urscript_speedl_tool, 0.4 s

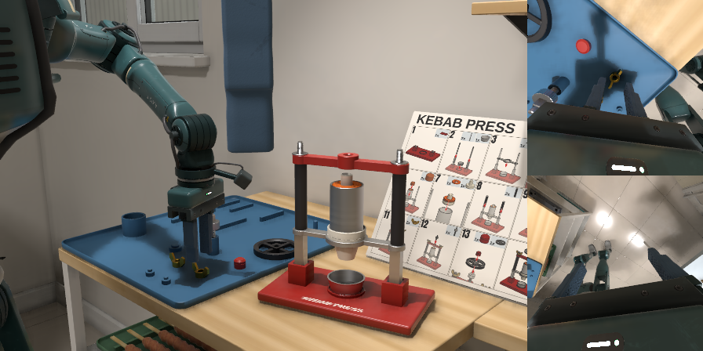R -9 42 327, 0 100 0, 3 0 -100, 110. L -121 371 973, 0 100 0, -44 0 -90, 34. Base. Camera 425, -1 24 97, 100 2 0

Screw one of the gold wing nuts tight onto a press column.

speedl(in_tool([0.000, 0.000, 0.000, 0.00, 0.00, 0.00]), a=5) # right
rq_move(0) # right
speedl(in_tool([-0.002, 0.002, 0.005, 0.00, 0.00, 0.00]), a=5) # left
rq_move(177) # left
set_base([0.000, 0.000, 0.000])
